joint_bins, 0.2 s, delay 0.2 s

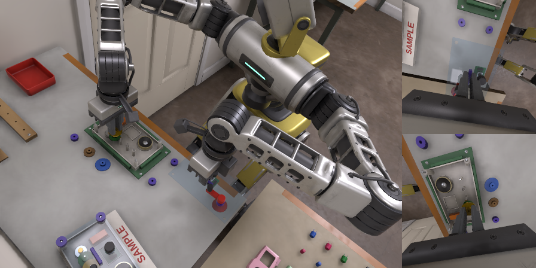R joints 110 33 -104 95 -74 85 -39, 461 -130 66, 0 0 -100, 99 15 0, 12. L joints 111 40 -92 110 -71 95 -11, 389 134 114, 0 0 -100, -99 -15 0, 6. Torso joints 254. Base. Camera 719 316 737, -51 -36 -78, -74 65 18

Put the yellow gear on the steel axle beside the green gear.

128 128 128 128 128 128 128 1 128 128 128 128 128 128 128 0 128 128 128 128
